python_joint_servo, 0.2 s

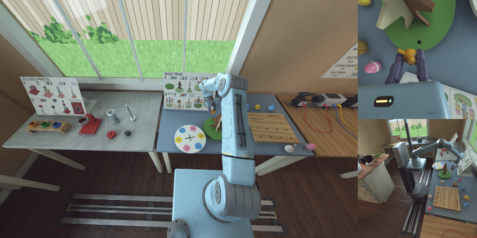R joints 5 64 14 71 -57 97 -34, 602 -32 100, -49 -29 -82, -40 91 -9, 29. Torso joints 576. Base. Head 2 53. Camera 14 187 776, 61 2 -80, 4 -100 0
arm.servo_j([0.091, 1.116, 0.247, 1.245, -0.993, 1.688, -0.585])
arm.gripper.move(0.029)
torso.move(0.576)
base.move(0.000, 0.000, 0.000)
head.move(0.035, 0.920)

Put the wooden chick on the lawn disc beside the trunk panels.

arm.servo_j([0.078, 1.164, 0.248, 1.236, -1.016, 1.713, -0.693])
arm.gripper.move(0.019)
head.move(0.034, 0.920)
